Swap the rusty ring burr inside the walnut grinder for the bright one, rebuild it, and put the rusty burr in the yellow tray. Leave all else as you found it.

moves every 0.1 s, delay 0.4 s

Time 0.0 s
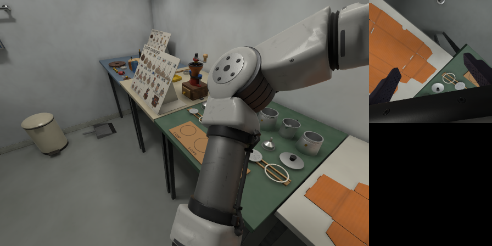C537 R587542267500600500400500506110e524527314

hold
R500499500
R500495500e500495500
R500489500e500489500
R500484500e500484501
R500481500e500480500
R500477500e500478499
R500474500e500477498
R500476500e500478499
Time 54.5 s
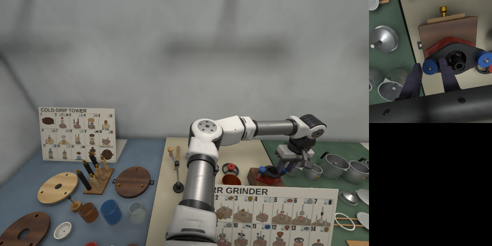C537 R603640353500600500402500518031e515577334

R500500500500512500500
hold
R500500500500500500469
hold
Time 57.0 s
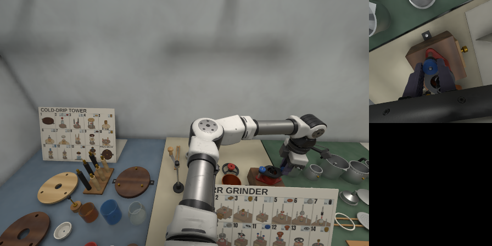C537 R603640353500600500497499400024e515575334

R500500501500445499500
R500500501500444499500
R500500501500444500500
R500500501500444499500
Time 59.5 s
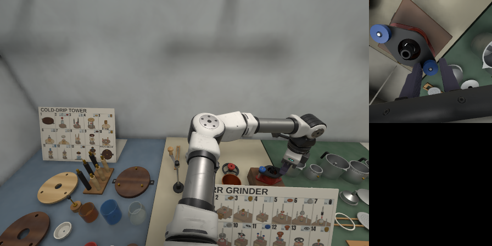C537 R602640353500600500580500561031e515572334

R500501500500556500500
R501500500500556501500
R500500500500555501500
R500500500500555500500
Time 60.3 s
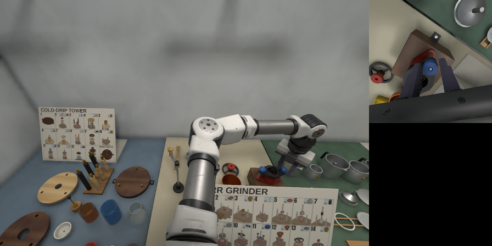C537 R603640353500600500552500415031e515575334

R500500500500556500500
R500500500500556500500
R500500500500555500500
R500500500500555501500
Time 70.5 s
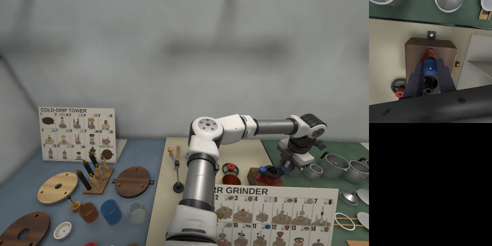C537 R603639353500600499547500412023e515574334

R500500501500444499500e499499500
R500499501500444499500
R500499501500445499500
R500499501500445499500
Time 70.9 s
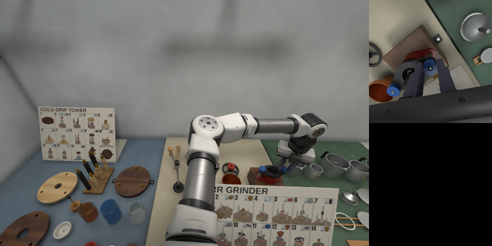C537 R603639353500600500594500466023e515573334

R500499501500444499500
R500499501501444499500e498498500
R500499501501448500510
R500499501500468500508
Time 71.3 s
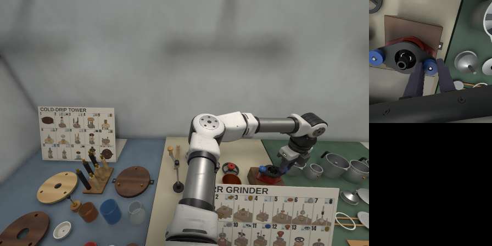C537 R603639353500600499583501555023e516571334

R500499501501488499500
hold
R500500500
hold
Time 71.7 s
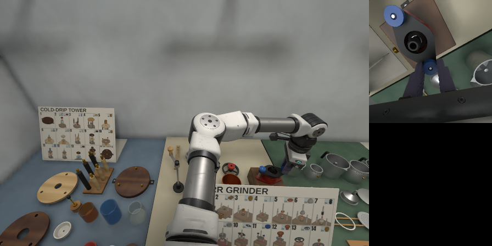C537 R603639353499600500521501598023e516571334

hold
hold
R500500500500524501500
R500500500500547501500
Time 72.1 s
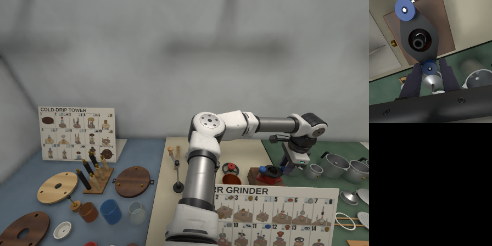C537 R603639353500600500516500599031e515571334

R500500500500555501500
R499500500500555500500
R500500500500555500500
R500500500500555501500
R500500500500556501500
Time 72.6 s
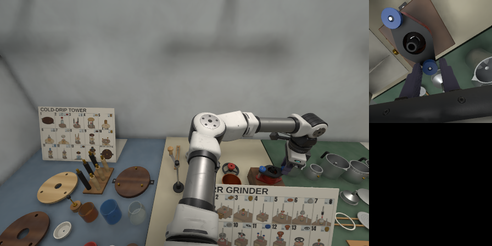C537 R603639353500600500549500587031e516571334

R500500500500556500500
R500500500500555500500
R500500500500555501500
R500500500500556501500
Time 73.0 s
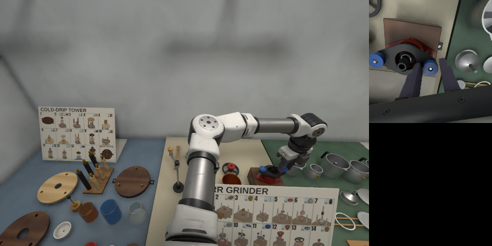C537 R603639353500600500599500513031e515573334

R500500500500556500500
R500500500500555500500
R500500500500555500500
R500500500500555501500
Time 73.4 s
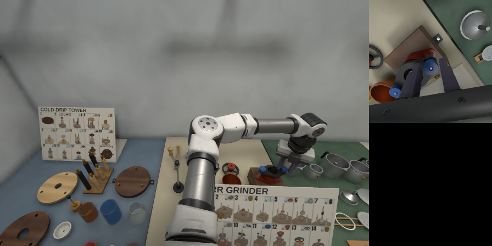C537 R603639353500600500576500435031e515574334

R500500500500556501500
R500500499500556500500
R500500500500555500500
R500500500500555500500
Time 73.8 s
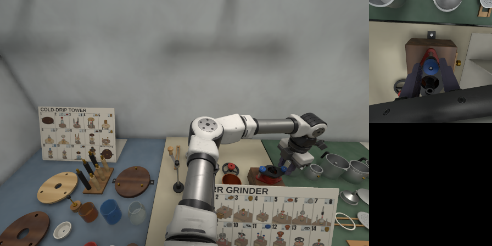C537 R603639353500600500503500400031e515575334

R500500500500556501500
R500500500500556501500
R501500500500555500500
R500500500500555500500
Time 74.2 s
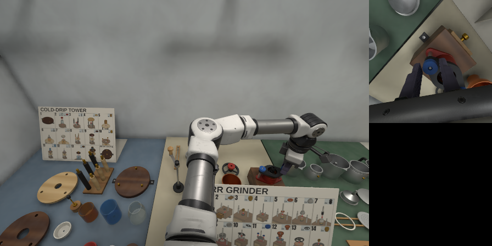C537 R603639353500600500428500431031e515576334

R500500500500552501500
R500500500500533501500
hold
hold
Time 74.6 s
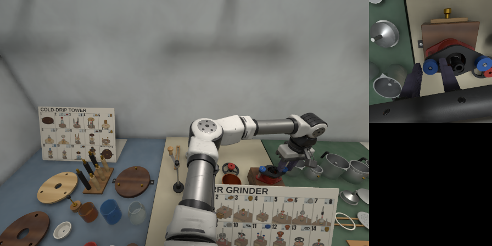C537 R603639353500600500400500507031e515576334

R500500500500500500469
hold
hold
hold
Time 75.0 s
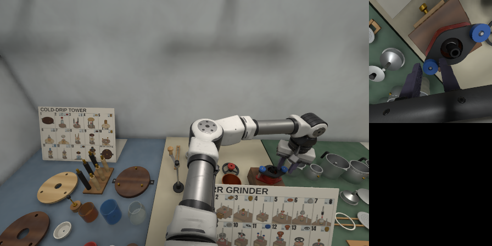C537 R603639353500600500411500545031e515576334

hold
hold
R500500500500496500500
R500500500500476499500
R500500500500456499500
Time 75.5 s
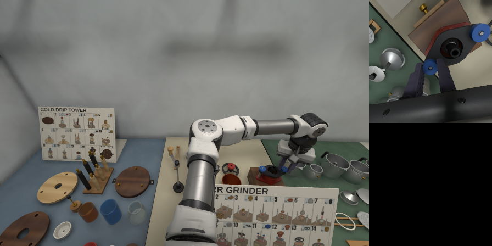C537 R603639353500600500411500545023e515576334

R500500500500447499500
R500500500500445499500e498501500
R500500500500444499500
R500500500500444499500
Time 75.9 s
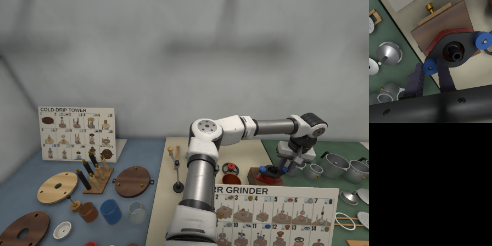C537 R603639353500600500401500512023e515576334

R500500500500445499500
R500500500501445499500
R500500500501444499500
R500500500500444499500e500502501
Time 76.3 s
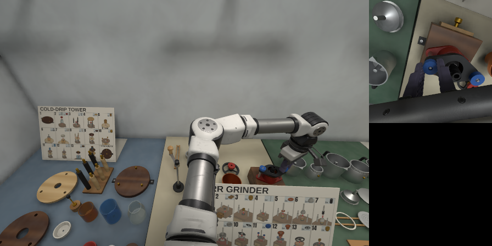C537 R603638353499600500424499435023e515575334

R500500500500445499500
R500500500501445499500
R500500501500444499500
R500500501500444499500
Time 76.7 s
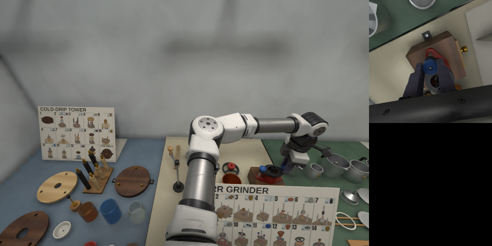C537 R603639353500600499497499400023e515575334

R500500501500444500500
R500500501500445500500
R500500501500445499500
R500499501500444499500
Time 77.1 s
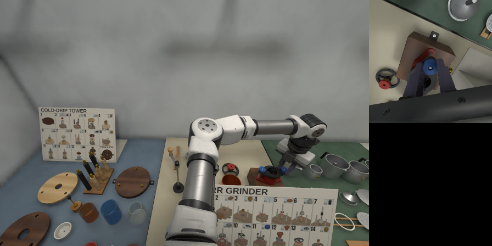C537 R603640353500600500572500431023e515575334

R500499501500444499500
R500498501501444500500
R500498501501444500500
R500498500500445499500
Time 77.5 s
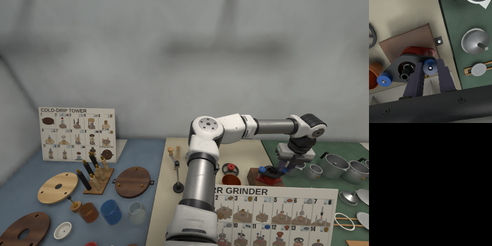C537 R603640353500600499600500507023e515574334

R500499500500445499500
R500499500500448500500e501500500
R500499500500468500500
R500500500500489500500
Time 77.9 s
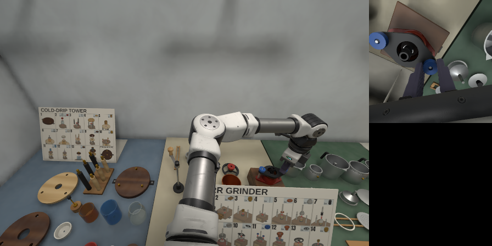C537 R603639353500600500562500579023e515572334

R500500500500498500500
hold
R500498500500501500500
R500491500500507500500
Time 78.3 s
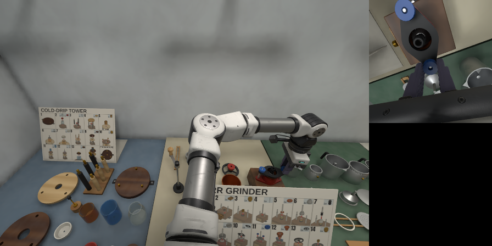C537 R603639353500600500517500599023e515572334

R499484501500513500500
R493484503500516500500
R486488506500517500500
R474495513500518500500
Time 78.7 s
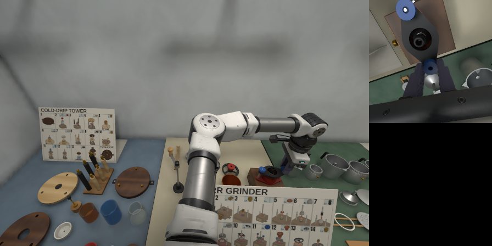C537 R603637353500600500521500598023e515571334

R463502519500518500500
R456509522500518501500
R454513524500518501500
R454517524500517501500
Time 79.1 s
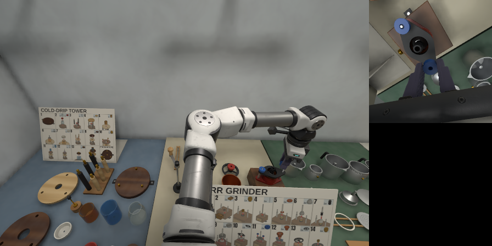C537 R596632356500600500545500589023e509569334

R454519523500517500500
R455520522500518500500
R455521523500518501500
R456524523500518501500
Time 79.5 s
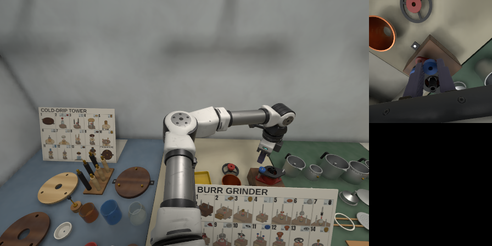C537 R577637366500600500567500574023e493571334

R457525522500517500500
R457527521500517500500
R459529520500518500500
R462533519500518501500
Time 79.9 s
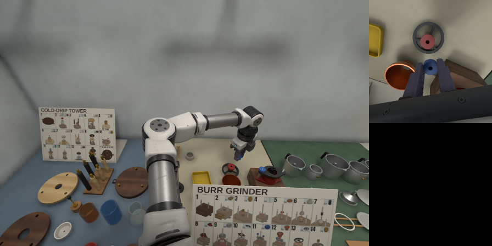C537 R558647375500600500585500553023e480576333

R468535517500518501500
R478533511500518500500
R489529506501518500500
R495521502501516501500
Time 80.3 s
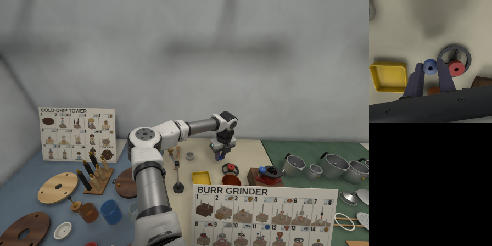C537 R540660384500600500596500529023e471583330

R499512501500514500513
R500505500500509500500
R500502500
hold
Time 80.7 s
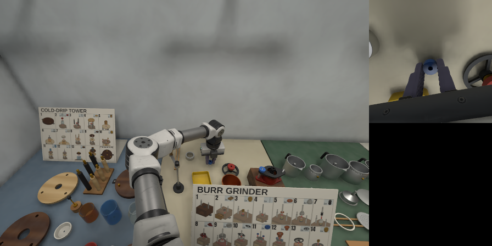C537 R534672387500600500600500504023e470589329

hold
hold
hold
hold
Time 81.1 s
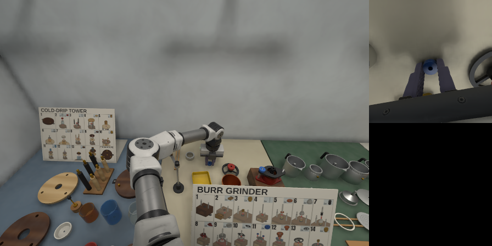C537 R534674387500600500600500495035e470590329

R500490500500506500500
R501479499500513500500
R505468496500516500500
R510461493500517500500
R519459487500517500500
R526461481499517500500
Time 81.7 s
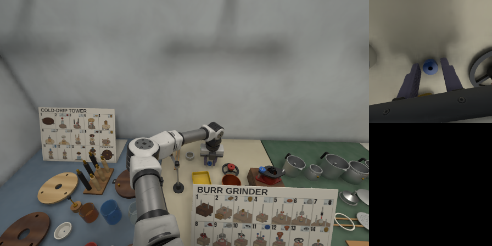C537 R534671387500600500599500489036e469587329

R532466477499517500500
R535470476500517500500e513489504
R538474474500517500500e517491505
R539477472499517500500
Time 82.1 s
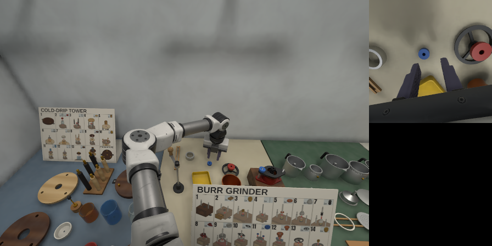C537 R540654383500600501594500465036e470578329

R540480471499517500500
R540483471500517500500
R540486472500517500500
R539489472500517500500
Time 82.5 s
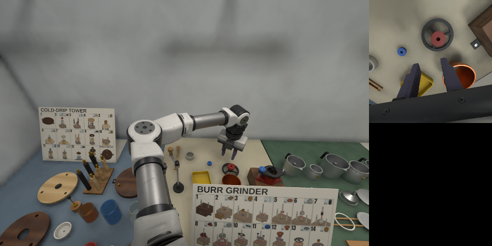C537 R555641372500600501581500442036e477573331

R532495477499517500500
R523500484499517500500
R512504492500516500500
R504506497500517500500
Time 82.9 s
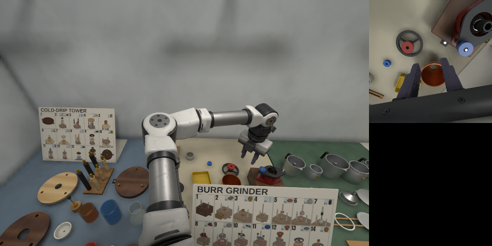C537 R572634360500600500563500423036e488570334

R501505499500531500500
R500502500500546500500
R500500500500553500500
R500500500500555501500
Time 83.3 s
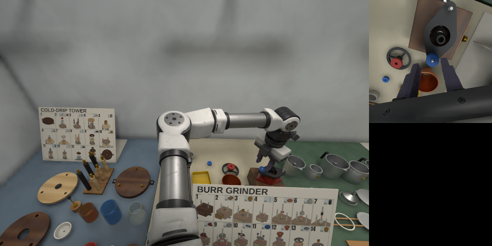C537 R581635354500600500542500409036e493571334

R500500500500555501500
R500500501500555500500
R499500501500555500500
R500500500500555501500
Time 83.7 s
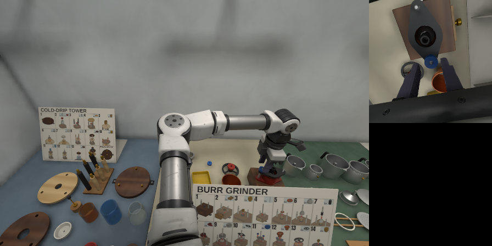C537 R581635354500600500475500403036e493572335

R500500499500555501500
R500500499500555501500
R500500500500555500500
R500500500500555500500
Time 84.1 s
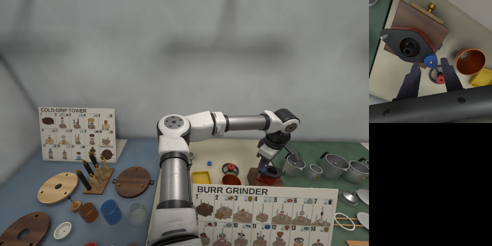C537 R581635354500600500412500453036e493573335

R500500501500555501500
R500500500500552501500e500504500
R500500500500532500500
R500500500500511500500
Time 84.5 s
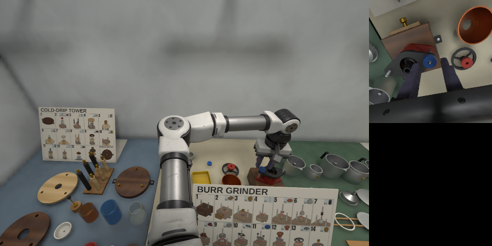C537 R581635354500600500406500533036e493574335

hold
hold
R500506500
R500512499
